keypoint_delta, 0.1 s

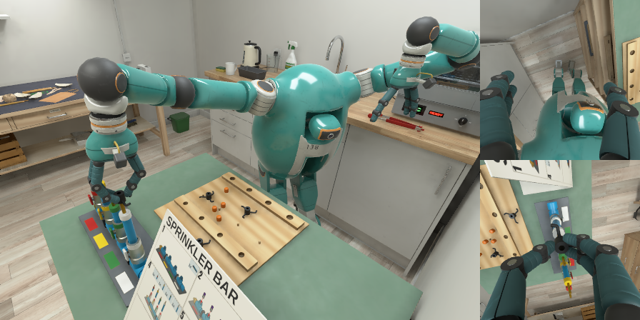R -249 354 424, -8 99 -6, -81 -10 -58, 10, tips 0 -15 145, 12 12 145, -12 14 146. L 486 304 760, 0 100 0, -94 0 -35, 126, tips 0 75 145, 12 -74 147, -12 -74 147. Base. Camera 635, 1 53 84, 100 -2 0

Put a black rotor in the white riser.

R499505501491498494508500506t500507497i500495498m500494498 L500500500 B500500500
